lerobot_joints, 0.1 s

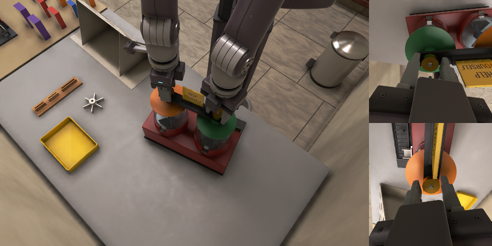R joints -6 36 23 108 1 14 -88, 402 -154 1083, -1 0 -100, 100 6 -1, 39. L joints -28 39 29 84 0 27 1, 432 -5 1083, 0 0 -100, -45 -89 0, 39. Torso joints 958. Base. Camera 756 -4 1667, -42 -12 -90, -27 96 0
{"right_j1.pos": -5.9, "right_j2.pos": 35.9, "right_j3.pos": 22.8, "right_j4.pos": 107.9, "right_j5.pos": 0.7, "right_j6.pos": 13.8, "right_j7.pos": -88.2, "right_grip.pos": 42, "left_j1.pos": -27.7, "left_j2.pos": 39.1, "left_j3.pos": 29.1, "left_j4.pos": 84.2, "left_j5.pos": -0.3, "left_j6.pos": 27.3, "left_j7.pos": 1.4, "left_grip.pos": 42, "t1.pos": 957.6, "forward.pos": 0.0, "left.pos": 0.0, "turn_left.pos": 0.0}

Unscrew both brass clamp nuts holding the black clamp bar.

{"right_j1.pos": -6.0, "right_j2.pos": 35.9, "right_j3.pos": 22.9, "right_j4.pos": 107.7, "right_j5.pos": 0.5, "right_j6.pos": 14.0, "right_j7.pos": -61.2, "right_grip.pos": 42, "left_j1.pos": -27.7, "left_j2.pos": 39.2, "left_j3.pos": 29.1, "left_j4.pos": 84.1, "left_j5.pos": -0.1, "left_j6.pos": 27.4, "left_j7.pos": -25.7, "left_grip.pos": 42, "t1.pos": 957.6, "forward.pos": -0.1, "left.pos": 0.1, "turn_left.pos": 0.0}
